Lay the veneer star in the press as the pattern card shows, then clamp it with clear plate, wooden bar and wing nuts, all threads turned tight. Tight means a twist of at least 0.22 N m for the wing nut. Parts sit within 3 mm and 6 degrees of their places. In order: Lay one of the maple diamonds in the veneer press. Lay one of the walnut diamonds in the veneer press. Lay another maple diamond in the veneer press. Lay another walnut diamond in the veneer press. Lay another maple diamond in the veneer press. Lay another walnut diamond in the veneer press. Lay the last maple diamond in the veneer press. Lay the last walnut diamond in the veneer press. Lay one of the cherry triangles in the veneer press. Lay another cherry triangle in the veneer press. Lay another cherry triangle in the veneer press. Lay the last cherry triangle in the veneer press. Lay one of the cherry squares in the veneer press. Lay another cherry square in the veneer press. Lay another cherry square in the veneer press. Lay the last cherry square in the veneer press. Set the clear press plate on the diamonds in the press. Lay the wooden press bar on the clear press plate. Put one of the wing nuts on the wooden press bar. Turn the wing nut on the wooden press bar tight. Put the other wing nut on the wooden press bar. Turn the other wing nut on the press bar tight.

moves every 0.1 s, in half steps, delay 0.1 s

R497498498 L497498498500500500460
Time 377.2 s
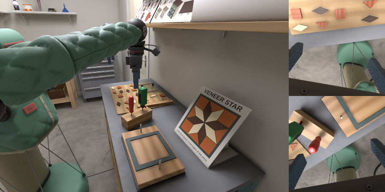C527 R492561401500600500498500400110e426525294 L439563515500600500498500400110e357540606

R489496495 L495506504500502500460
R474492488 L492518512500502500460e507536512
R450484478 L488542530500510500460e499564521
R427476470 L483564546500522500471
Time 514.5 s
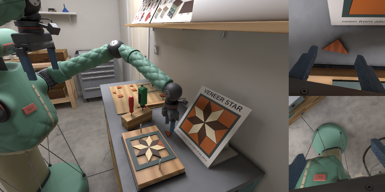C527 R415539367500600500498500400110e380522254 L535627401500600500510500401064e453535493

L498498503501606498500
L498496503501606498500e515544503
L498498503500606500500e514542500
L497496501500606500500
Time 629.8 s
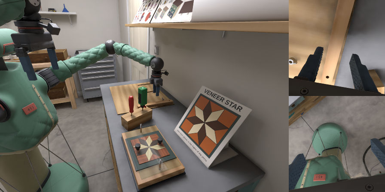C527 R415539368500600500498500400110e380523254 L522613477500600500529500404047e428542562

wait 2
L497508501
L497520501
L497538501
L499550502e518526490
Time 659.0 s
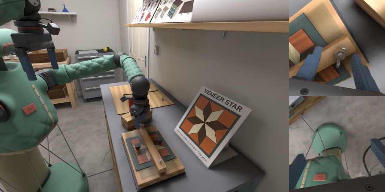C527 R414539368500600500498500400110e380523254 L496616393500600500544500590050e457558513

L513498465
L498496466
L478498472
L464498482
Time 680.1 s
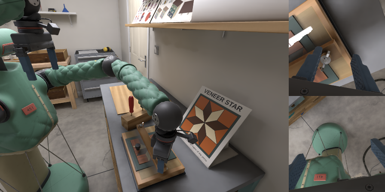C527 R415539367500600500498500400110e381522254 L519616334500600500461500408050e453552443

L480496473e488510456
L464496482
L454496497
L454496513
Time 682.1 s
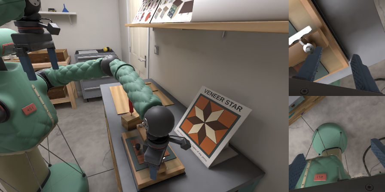C527 R414539367500600500498500400110e381522255 L509616332501600500461500408050e453549446

L491496540
L511496538
L529498526
L539498513
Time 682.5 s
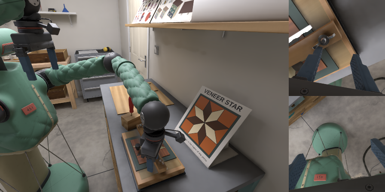C527 R414539367500600500497500400110e381522254 L510616338500600500461500408049e455548452

L541498495
L538498482e490528434
L523498467
L508496462
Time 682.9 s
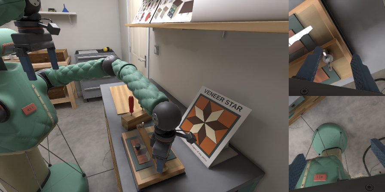C527 R415539368500600500498500400110e381522254 L518616336499600500461500408050e454551447

L484496469
L469494478
L457496494
L452496508
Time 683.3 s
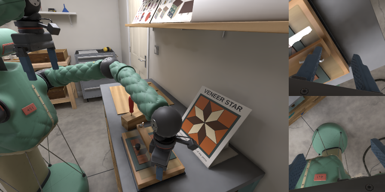C527 R415539368500600500498500400110e381522255 L515616330500600500461500408051e452552440

L457496522
L468496534e507496530
L489496540e505498525
L507498538
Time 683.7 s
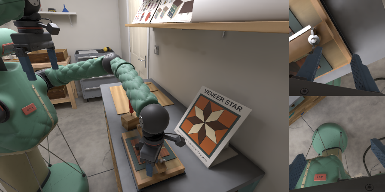C527 R414539367500600500497500400110e381522255 L508616334501600500461500408050e454548448

L525498528
L539498518
L542498498
L540498483
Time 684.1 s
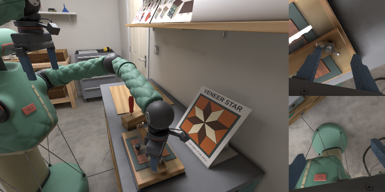C527 R414539368500600500497500400110e381522254 L515616338500600500461500408050e455550450

L528498471
L510496466
L489496469e487516449
L471496474e489506465
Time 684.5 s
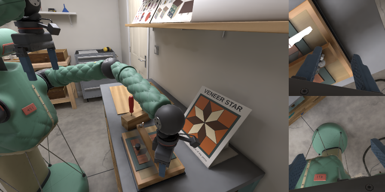C527 R415539367500600500498500400110e381522254 L519617332500600500461500408051e453553442

L457496489
L453496503
L457496520
L464494529
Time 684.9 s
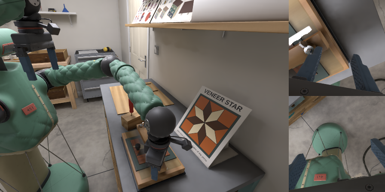C527 R415539368500600500498500400110e381522255 L511617330501600500461500408050e453550443

L479484525
L496476517
L528478530e502510497
L556492550e507518504
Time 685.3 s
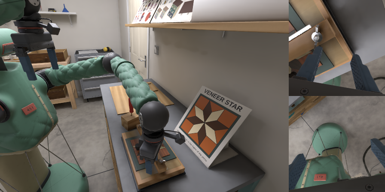C527 R414539368500600500497500400110e381522254 L509614335500600500461500408050e454548449

L545516541e507528500
L519536519
L499528502
L496510500
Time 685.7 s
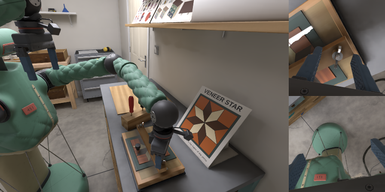C527 R415539368500600500497500400110e381522254 L516619341500600500461500408050e455551452

hold
hold
L500496504500500500460
L498496503500500500460
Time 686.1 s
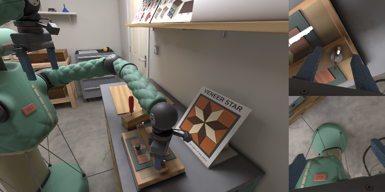C527 R414539368500600500498500400110e381522254 L516619341500600500461500408050e455551452

L497496501500500500460
L497496501498500499473
hold
hold
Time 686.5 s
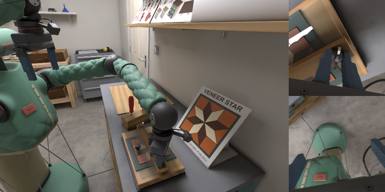C527 R415539368500600500498500400110e381522254 L516619341500600500461500408017e455551453

L498496503500506500500
L499496502500542500500
L499496502500580500500e504528483
L499496502500602500500
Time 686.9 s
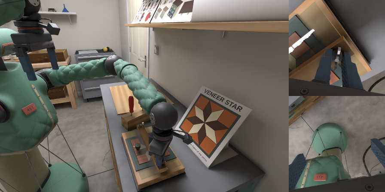C527 R415539368500600500498500400110e381522254 L516619341500600500443500418017e456552453

L499496502500604500500e504530483
L499496502500606500500
L499496502498604499500e504530486
L499496502498608499500
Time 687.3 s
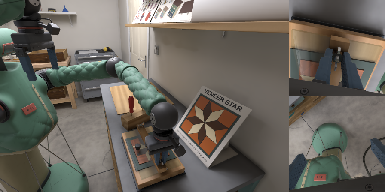C527 R415539368500600500498500400110e381522254 L516619341500600500402500478017e457555453

L498496503500606500500e503528485
L498496503500606500500
L498496503500604500500e502526482
L498496503500606500500
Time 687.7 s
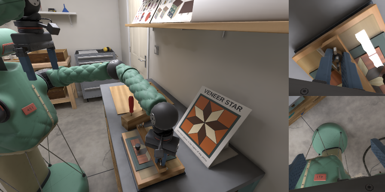C527 R415539367500600500498500400110e381522254 L516619341500600500415500552016e458559454

L498496503500608500500e501526484
L498496503498606499500
L498496503498604499500e502520482
L498496503500606500500
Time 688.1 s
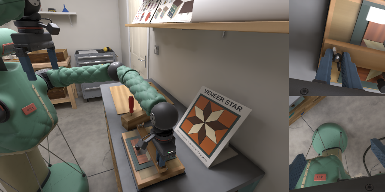C527 R415539367500600500498500400110e381522254 L516619341500600500474500597016e458562455

L496496502501600498500e499520483
L496496502500564500500
L498496503500526500500
hold
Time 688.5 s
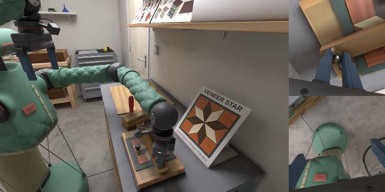C527 R415539368500600500498500400110e381522254 L516619341500600500530500595017e459563455

hold
L498496503500502500527
hold
hold
hold
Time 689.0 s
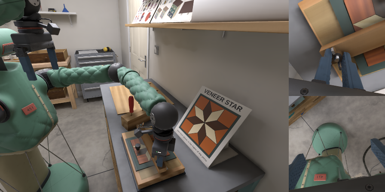C527 R415539368500600500498500400110e381522254 L516619341500600500530500595027e459563455

hold
hold
L497496501
L496482502
L498464503500498500500
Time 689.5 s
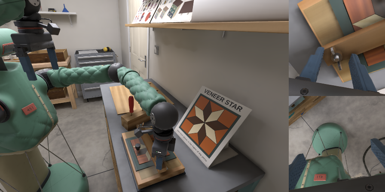C527 R415539367500600500498500400110e381522254 L516618341500600500531500595044e459563455

L499440513500488500500e493478488
L498428525500476500500e493470503
L499438549500468500500e499472528
L497462572500466500500e505486555
